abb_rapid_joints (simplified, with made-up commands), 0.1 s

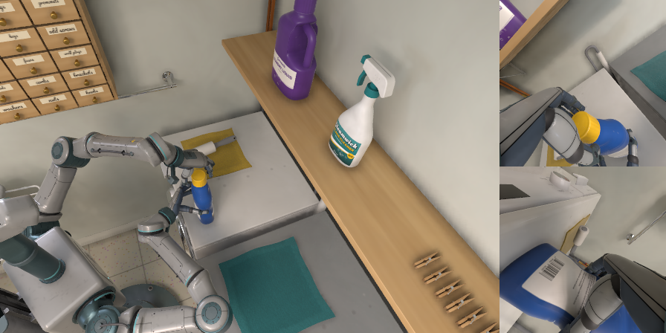R joints 102 50 84 139 -136 -98 37, 530 -78 112, 85 -50 -15, 51 86 -1, 93, tips 16 -17 120, 21 93 122, 4 93 124, -12 97 120, -32 123 77. L joints 131 11 91 73 -49 -102 80, 523 -91 256, 0 0 -100, -96 29 0, 64, tips 15 -8 122, 21 -87 123, 4 -87 123, -13 -88 119, -28 -88 105. Torso joints 630. Camera 200 -546 1056, 47 37 -80, 66 -75 5
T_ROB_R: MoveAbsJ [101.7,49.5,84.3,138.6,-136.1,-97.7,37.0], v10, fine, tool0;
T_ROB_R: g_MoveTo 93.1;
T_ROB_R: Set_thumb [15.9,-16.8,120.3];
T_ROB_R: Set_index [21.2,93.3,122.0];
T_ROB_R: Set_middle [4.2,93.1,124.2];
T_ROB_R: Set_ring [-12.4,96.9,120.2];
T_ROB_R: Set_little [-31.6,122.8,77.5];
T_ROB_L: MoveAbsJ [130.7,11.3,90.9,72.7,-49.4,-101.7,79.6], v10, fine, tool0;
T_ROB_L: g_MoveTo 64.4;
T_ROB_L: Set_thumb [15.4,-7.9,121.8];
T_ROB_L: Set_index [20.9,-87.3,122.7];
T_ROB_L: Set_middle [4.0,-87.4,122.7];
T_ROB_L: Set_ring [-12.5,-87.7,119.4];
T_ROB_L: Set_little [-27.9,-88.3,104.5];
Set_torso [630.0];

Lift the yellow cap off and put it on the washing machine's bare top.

T_ROB_R: MoveAbsJ [101.6,49.5,84.2,138.7,-136.3,-97.9,37.3], v20, fine, tool0;
T_ROB_R: g_MoveTo 80.4;
T_ROB_R: Set_thumb [13.1,15.2,123.3];
T_ROB_R: Set_index [20.4,71.8,123.0];
T_ROB_R: Set_middle [4.1,80.8,123.5];
T_ROB_R: Set_ring [-12.1,90.8,121.4];
T_ROB_R: Set_little [-31.5,122.9,77.4];
T_ROB_L: MoveAbsJ [122.4,14.6,100.1,72.3,-49.1,-98.1,54.8], v400, fine, tool0;
T_ROB_L: g_MoveTo 64.8;
T_ROB_L: Set_thumb [15.4,-7.2,121.7];
T_ROB_L: Set_index [20.9,-87.7,122.6];
T_ROB_L: Set_middle [4.1,-87.5,122.7];
T_ROB_L: Set_ring [-12.5,-87.7,119.6];
T_ROB_L: Set_little [-28.0,-87.5,104.6];
Set_torso [631.5];
